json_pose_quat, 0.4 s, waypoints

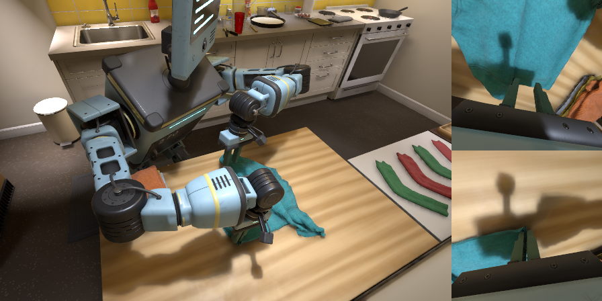R 549 -158 29, -11 -25 -96, -34 -90 27, 4. L 376 10 97, -4 -19 -98, -17 -97 19, 30. Base. Camera 704 -424 648, -46 57 -68, 75 66 4
{"right": {"position": [0.549, -0.158, 0.029], "rotation": [0.134, 0.974, -0.181, -0.031], "gripper": 0.004}, "left": {"position": [0.376, 0.010, 0.097], "rotation": [0.096, 0.992, -0.086, -0.011], "gripper": 0.030}, "base": [0.000, 0.000, 0.000]}

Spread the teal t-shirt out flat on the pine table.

{"right": {"gripper": 0.006}, "left": {"position": [0.414, 0.077, 0.095], "rotation": [0.039, 0.999, -0.010, -0.004]}}
